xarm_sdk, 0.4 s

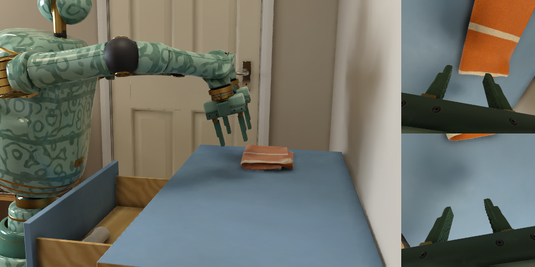R 655 -45 922, 26 1 -96, 96 4 26, 55. L 649 130 922, 25 3 -97, 97 6 26, 55. Base. Camera 824 -1360 1217, -19 96 -21, 98 20 1
right.set_servo_cartesian([655.1, -44.8, 922.2, 164.7, -0.1, 92.4])
right.set_gripper_position(425)
left.set_servo_cartesian([648.8, 130.4, 922.0, 165.2, -0.6, 93.5])
left.set_gripper_position(425)
base.move(0.0, 0.0, 0.0)

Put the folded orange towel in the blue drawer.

right.set_servo_cartesian([654.9, -44.9, 922.5, 164.6, -0.1, 92.4])
left.set_servo_cartesian([648.5, 130.3, 922.4, 165.1, -0.6, 93.5])
base.move(-0.8, 97.9, -0.1)
